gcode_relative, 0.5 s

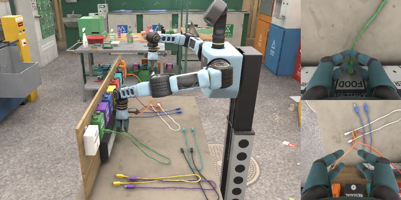R 403 -327 1116, 1 0 -100, -1 100 0, 31, tips 19 -24 131, 19 23 131, -19 23 131, -19 -24 131. L 552 88 908, 1 0 -100, 2 100 0, 0, tips 19 3 129, 19 -7 130, -19 -12 131, -19 11 130. Base. Camera 333 1379 1657, 5 -91 -40, -100 -5 -1

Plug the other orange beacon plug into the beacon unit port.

T1 G91 G1 X-0.7 Y0.3 Z0.3 A0.0 B0.0 C0.0 S31.2
T2 G91 G1 X0.2 Y-0.3 Z0.6 A0.0 B0.0 C0.0 S29.7
T2 M100 (thumb) 0.0 21.4 6.9
T2 M100 (index) 0.0 -27.8 11.3
T2 M100 (middle) 0.0 -27.1 10.7
T2 M100 (ring) 0.0 27.1 10.7
M100 (base) -0.3 0.0 0.0
